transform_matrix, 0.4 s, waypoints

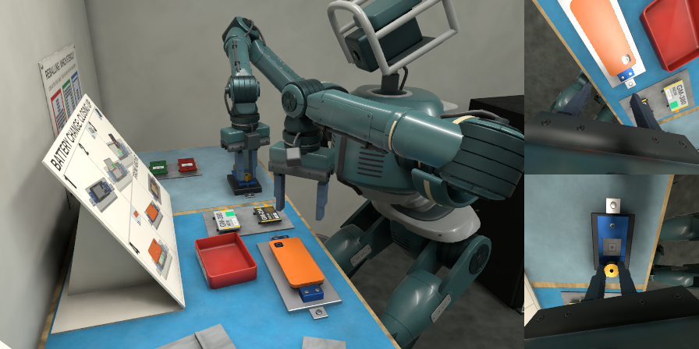R 316 -166 48, 0 -1 -100, -100 1 0, 22. L 347 105 81, 1 0 -100, 53 -85 0, 70. Base. Camera 755 670 442, -46 -80 -39, -86 50 -1
right matrix: -0.009 -1.000 -0.005 0.316 -1.000 0.009 -0.006 -0.166 0.006 0.005 -1.000 0.048; gripper: 0.022
left matrix: 0.849 0.528 0.010 0.347 0.528 -0.849 0.000 0.105 0.008 0.005 -1.000 0.081; gripper: 0.070
base: 0.000 0.000 0.000

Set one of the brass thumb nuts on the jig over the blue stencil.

right matrix: 0.750 -0.662 0.003 0.316 -0.662 -0.750 -0.008 -0.166 0.007 0.004 -1.000 0.046; gripper: 0.037
left matrix: 0.849 0.528 0.009 0.347 0.528 -0.849 0.000 0.105 0.008 0.005 -1.000 0.081
